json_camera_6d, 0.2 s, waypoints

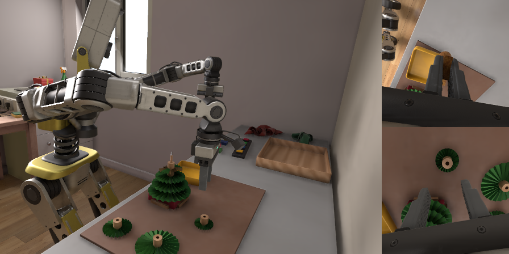R 41 155 692, -7 96 26, -28 23 -93, 46. L 80 -69 1094, -8 96 26, 98 12 -17, 9. Base. Camera 471, 7 -96 -26
{"right": {"position": [0.041, 0.155, 0.692], "rotation": [0.957, 0.139, -0.254, -0.280, 0.230, -0.932], "gripper": 0.046}, "left": {"position": [0.080, -0.069, 1.094], "rotation": [0.193, -0.240, 0.951, 0.978, 0.122, -0.168], "gripper": 0.009}, "base": [0.000, 0.000, 0.000]}

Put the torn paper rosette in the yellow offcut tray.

{"right": {"position": [0.028, 0.105, 0.698], "rotation": [0.957, 0.142, -0.253, -0.280, 0.230, -0.932], "gripper": 0.046}, "left": {"position": [0.080, -0.069, 1.094], "rotation": [0.193, -0.240, 0.951, 0.978, 0.122, -0.168], "gripper": 0.008}, "base": [0.000, 0.000, 0.000]}
